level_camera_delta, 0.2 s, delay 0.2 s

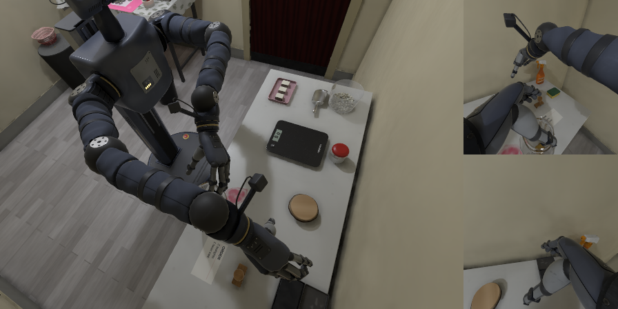R 82 549 72, 45 86 22, 57 -9 -82, 96, tips 15 -12 123, 21 105 124, 4 106 126, -13 107 122, -27 101 104. L -132 541 224, -44 70 -56, -69 14 71, 91, tips 15 7 124, 21 -99 126, 4 -98 126, -12 -97 123, -29 -97 106. Camera 800, -8 87 49, 100 9 0

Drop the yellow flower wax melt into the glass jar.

R500500501t500500500i500500500m500500500r500499500l499502499 L494459568500500500505t500505499i500493498m500492499r500490499l502493496
